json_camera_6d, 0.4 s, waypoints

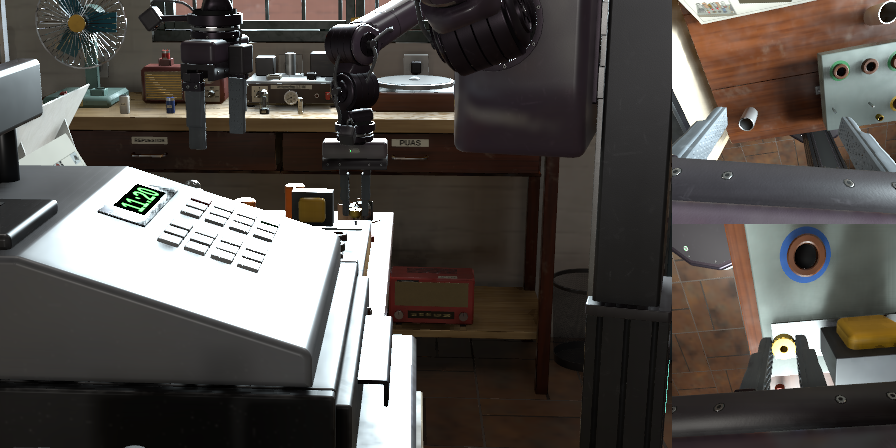R 34 -27 1921, 1 97 25, -100 -1 7, 22. L -153 -120 1424, 0 97 25, 33 -24 91, 110. Base. Camera 561, 0 -97 -26
{"right": {"position": [0.034, -0.027, 1.921], "rotation": [-0.074, 0.247, -0.966, -0.997, -0.009, 0.074], "gripper": 0.022}, "left": {"position": [-0.153, -0.120, 1.424], "rotation": [-0.945, -0.080, 0.318, 0.328, -0.241, 0.913], "gripper": 0.110}, "base": [0.000, 0.000, 0.000]}

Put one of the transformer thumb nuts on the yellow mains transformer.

{"right": {"position": [0.034, -0.024, 1.928], "rotation": [-0.074, 0.247, -0.966, -0.997, -0.009, 0.074], "gripper": 0.009}, "left": {"position": [-0.153, -0.120, 1.424], "rotation": [-0.945, -0.080, 0.318, 0.328, -0.240, 0.914], "gripper": 0.110}, "base": [0.000, 0.000, 0.000]}
